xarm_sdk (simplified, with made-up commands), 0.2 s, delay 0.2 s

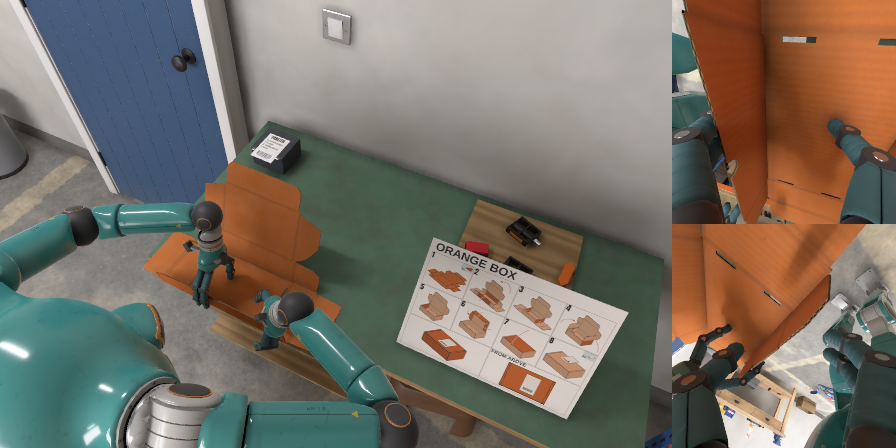R 351 -134 83, 9 52 -85, -76 -51 -40, 90, tips 0 -54 146, 12 53 147, -12 52 147. L 402 36 34, -25 -8 -96, 97 -2 -25, 99, tips 0 58 146, 12 -57 146, -12 -58 146. Base. Camera -62 -530 1161, 56 27 -79, 44 -90 1
right.set_servo_cartesian([351.3, -134.4, 82.6, -154.9, 20.7, -46.8])
right.set_gripper_position(605)
right.move_thumb(0.0, -54.3, 145.9)
right.move_index(11.5, 52.8, 147.0)
right.move_middle(-11.5, 52.4, 146.7)
left.set_servo_cartesian([401.7, 36.3, 34.3, -165.3, 4.8, 89.9])
left.set_gripper_position(665)
left.move_thumb(0.0, 58.3, 145.7)
left.move_index(11.5, -57.3, 146.4)
left.move_middle(-11.5, -57.8, 146.5)
base.move(0.0, 0.0, 0.0)

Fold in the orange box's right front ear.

right.set_servo_cartesian([371.9, -147.2, 56.2, -151.9, 19.8, -40.9])
right.move_thumb(0.0, -54.5, 145.9)
right.move_index(11.5, 53.1, 146.9)
right.move_middle(-11.5, 52.6, 146.6)
left.set_servo_cartesian([401.2, 35.5, 26.9, -163.7, 5.1, 89.4])
left.set_gripper_position(730)
left.move_thumb(0.0, 68.4, 143.5)
left.move_index(11.5, -56.9, 146.4)
left.move_middle(-11.5, -57.4, 146.5)
base.move(0.0, -0.1, 0.0)
